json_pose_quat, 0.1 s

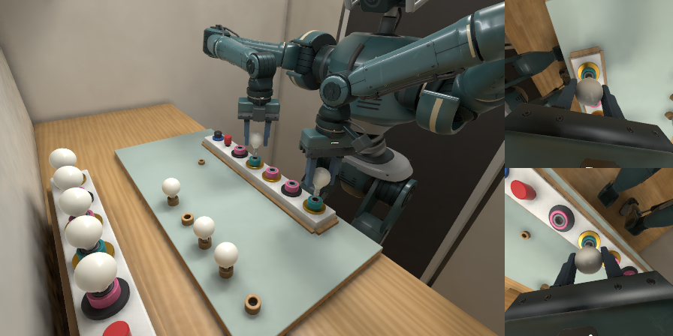R 331 -135 954, 0 0 -100, -81 58 -1, 44. L 332 106 955, 0 0 -100, 91 -42 0, 44. Base. Camera 775 403 1287, -54 -66 -52, -80 60 5
{"right": {"position": [0.331, -0.135, 0.954], "rotation": [0.001, -0.456, 0.890, -0.002], "gripper": 0.044}, "left": {"position": [0.332, 0.106, 0.955], "rotation": [0.001, 0.843, 0.538, 0.001], "gripper": 0.044}, "base": [0.000, 0.000, 0.000]}

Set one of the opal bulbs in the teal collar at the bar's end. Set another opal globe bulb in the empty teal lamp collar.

{"right": {"position": [0.330, -0.134, 0.953], "rotation": [0.001, -0.456, 0.890, 0.000], "gripper": 0.041}, "left": {"position": [0.331, 0.106, 0.953], "rotation": [0.001, 0.843, 0.538, -0.004], "gripper": 0.041}}
